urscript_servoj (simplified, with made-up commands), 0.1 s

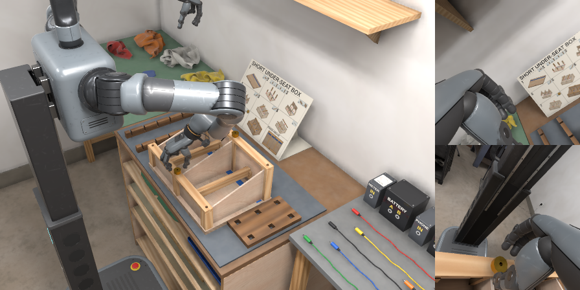R joints 80 54 -120 104 -51 49 60, 305 -104 165, 0 0 -100, -90 44 0, 38, tips 17 20 124, 26 74 125, 6 74 124, -13 40 67. L joints 121 89 -117 97 -83 52 -149, 601 277 510, 0 0 -100, -100 -2 0, 54, tips 17 13 122, 24 -58 126, 6 -57 124, -12 -33 68. Torso joints 883. Base. Camera -204 -1165 1196, 42 66 -62, 84 -54 1
right: servoj([1.3877, 0.9354, -2.0966, 1.8131, -0.8974, 0.8558, 1.0393])
right: rq_move(154)
right: set_thumb([0.017, 0.020, 0.124])
right: set_index([0.026, 0.074, 0.125])
right: set_middle([0.006, 0.074, 0.124])
right: set_ring([-0.013, 0.040, 0.067])
left: servoj([2.1140, 1.5485, -2.0400, 1.6954, -1.4445, 0.8991, -2.5929])
left: rq_move(111)
left: set_thumb([0.017, 0.013, 0.122])
left: set_index([0.024, -0.058, 0.126])
left: set_middle([0.006, -0.057, 0.124])
left: set_ring([-0.012, -0.033, 0.068])
set_torso([0.883])
set_base([0.000, 0.000, 0.0000])

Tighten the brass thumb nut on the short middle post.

right: servoj([1.4544, 0.7449, -2.1052, 1.7206, -0.9879, 1.0689, 0.8153])
right: set_thumb([0.017, 0.019, 0.124])
left: servoj([2.1101, 1.5498, -2.0425, 1.6998, -1.4483, 0.8924, -2.5894])
left: set_index([0.024, -0.057, 0.126])
left: set_middle([0.006, -0.058, 0.124])
left: set_ring([-0.013, -0.034, 0.068])
set_torso([0.886])
set_base([0.000, 0.000, -0.0003])
